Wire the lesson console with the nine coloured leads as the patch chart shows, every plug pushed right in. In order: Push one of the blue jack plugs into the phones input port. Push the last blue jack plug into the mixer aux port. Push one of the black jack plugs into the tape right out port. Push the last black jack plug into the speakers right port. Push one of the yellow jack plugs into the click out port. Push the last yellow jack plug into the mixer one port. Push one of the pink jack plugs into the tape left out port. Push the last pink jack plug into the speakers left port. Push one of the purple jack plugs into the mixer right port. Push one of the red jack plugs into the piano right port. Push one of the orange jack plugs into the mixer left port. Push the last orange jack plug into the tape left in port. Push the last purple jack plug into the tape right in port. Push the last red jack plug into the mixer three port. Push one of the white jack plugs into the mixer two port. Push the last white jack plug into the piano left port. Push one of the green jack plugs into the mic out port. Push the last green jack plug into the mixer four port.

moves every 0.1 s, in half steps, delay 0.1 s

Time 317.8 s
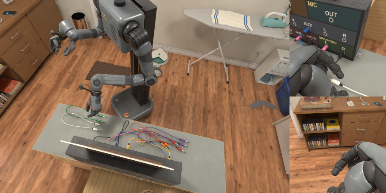C558 R340708469479583448420515558011t517527624i525565625m506544575r487540567e419711542 L415735363444582488456484588012t517473623i525434625m506456575r487460567e516710415

L474482529498532499500
L481486519498524499500
L488492511498516499500
L494496506500508500500
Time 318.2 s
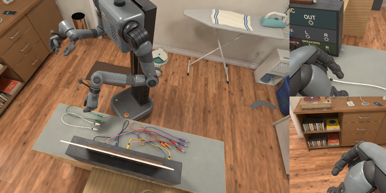C558 R340708469479583448420515558011t517527624i525565625m506544575r487540567e419711542 L410732369444583498475485596012t517473623i525434625m506456575r487460567e517709412

hold
hold
hold
B497500502
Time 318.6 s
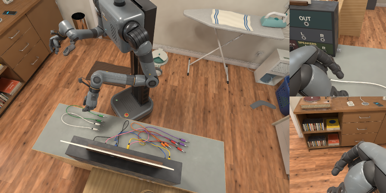C558 R340708469479583448420515558011t517527624i525565625m506544575r487540567e419711542 L410731369444583500478485596012t517473623i525434625m506456575r487460567e517708412

B489500507
B478500515
B467499524
R509494504 L509494504 B456498532
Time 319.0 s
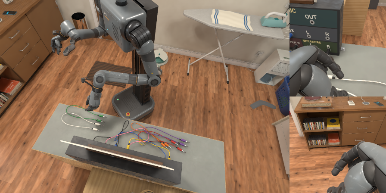C558 R347709469481583448418515555011t517527624i525565625m506544575r487540567e424711545 L419732372444583498474485595012t517473623i525434625m506456575r487460567e526708418

B447498537
B441498539
B437497542
L501500503 B434497544
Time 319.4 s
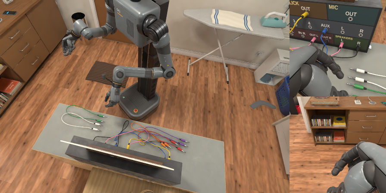C558 R370708469486583446412515545011t517527624i525565625m506544575r487540567e437711553 L453731381444583491464485592012t517473623i525434625m506456575r487460567e554708439

B434497543
L502498501 B436497540
B440497538
B446498533
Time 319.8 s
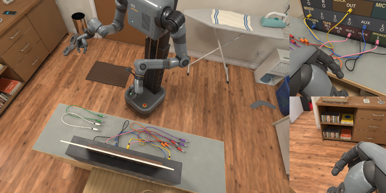C558 R396708473493583444407515534011t517527624i525565625m506544575r487540567e451711564 L490731396446583484452485587012t517473623i525434625m506456575r487460567e581708466

B455498527
B464498522
B475499516
L495502497 B487499506
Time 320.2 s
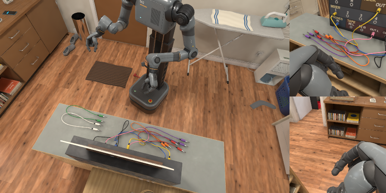C558 R410708477497583444405515527011t517527624i525565625m506544575r487540567e458711572 L509731407447582480446485583012t517473623i525434625m506456575r487460567e595708483

R495504497 B496499502
L493504496 B500499509
B501499520
B501499533
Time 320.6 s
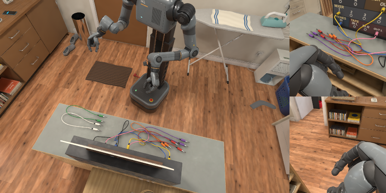C558 R411709474499583444404515525011t517527624i525565625m506544575r487540567e458711571 L512731406448583479444485582012t517473623i525434625m506456575r487460567e597708485

R506496499 L506498502 B500499543
B499499552
L503500499 B500499559
B500499565
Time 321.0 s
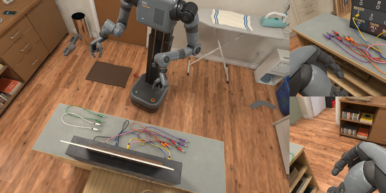C558 R422708457507583444402515510011t517527624i525565625m506544575r487540567e454711560 L532731405451583472433485573012t517473623i525434625m506456575r487460567e604708496

B500499571
R501500498 B500499576
L504500500 B501499579
B501499581
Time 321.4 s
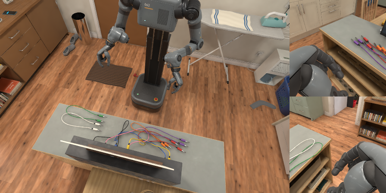C558 R440708438517583447402515492011t517527624i525565625m506544575r487540567e452711547 L558731407458583463420485558012t517473623i525434625m506456575r487460567e610708508

B500499582
B500499581
B501499579
B501499574
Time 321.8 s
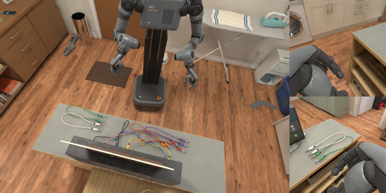C558 R470708417531583453407515466011t517527624i525565625m506544575r487540567e454711523 L592731419469583453408485535012t517473623i525434625m506456575r487460567e616708532

B501499570
L498500499 B500499563
R499500502 B501499556
B501499548
